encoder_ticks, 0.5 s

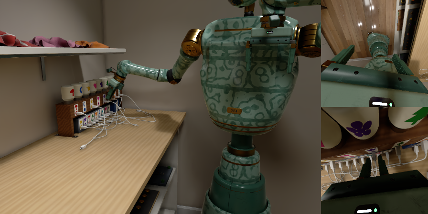R joints -38 35 72 94 68 -90 47, 97 -774 139, 18 -48 -86, -94 -34 0, 21. L joints 117 42 -87 133 -102 112 -125, 295 141 359, 0 0 -100, 0 -100 0, 110. Torso joints 407. Base. Camera 1132 300 412, -81 -55 -22, -56 83 0
1611,2447,2870,3123,2826,1029,2588,21,3379,2527,1059,3560,893,3321,629,110,407,0,0,2048

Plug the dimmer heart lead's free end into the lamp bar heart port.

1537,2312,2963,3214,2875,1024,2538,21,3379,2527,1059,3561,893,3321,629,110,407,0,0,2048
